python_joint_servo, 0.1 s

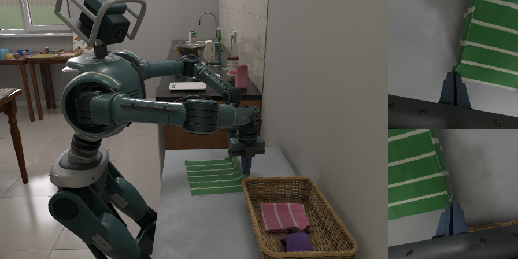R joints 91 23 -107 84 94 -71 -36, 507 -79 829, 2 6 -100, 99 11 2, 3. L joints 90 35 -104 94 89 -72 -25, 483 135 829, 2 -6 -100, -99 -10 -1, 2. Torso joints 341. Base. Camera 318 -1151 1395, 1 93 -36, 100 -1 -1
right.servo_j([1.597, 0.403, -1.863, 1.467, 1.642, -1.232, -0.632])
right.gripper.move(0.003)
left.servo_j([1.566, 0.604, -1.815, 1.646, 1.562, -1.264, -0.428])
left.gripper.move(0.002)
torso.move(0.341)
base.move(0.000, 0.000, 0.000)

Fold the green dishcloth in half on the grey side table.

right.servo_j([1.695, 0.500, -1.906, 1.748, 1.559, -1.190, -0.437])
right.gripper.move(0.005)
left.servo_j([1.651, 0.670, -1.857, 1.891, 1.484, -1.248, -0.229])
left.gripper.move(0.000)
torso.move(0.340)
